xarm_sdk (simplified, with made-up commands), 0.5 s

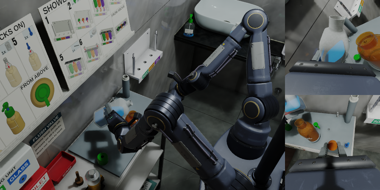R 477 -144 123, 67 20 -71, 27 -96 -1, 31. L 618 35 157, 75 -64 -17, -46 -31 -83, 56. Base. Camera 100 729 1098, 34 -63 -70, -88 -48 1
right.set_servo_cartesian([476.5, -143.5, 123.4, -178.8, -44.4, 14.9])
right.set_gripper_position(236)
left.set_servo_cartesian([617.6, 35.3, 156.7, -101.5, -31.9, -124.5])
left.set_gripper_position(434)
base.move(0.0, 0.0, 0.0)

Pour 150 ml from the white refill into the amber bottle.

right.set_servo_cartesian([473.6, -157.7, 108.0, -179.6, -45.2, 14.0])
right.set_gripper_position(191)
left.set_servo_cartesian([626.7, 39.0, 141.9, -96.0, -18.0, -126.7])
left.set_gripper_position(397)
base.move(0.0, 0.1, 0.0)
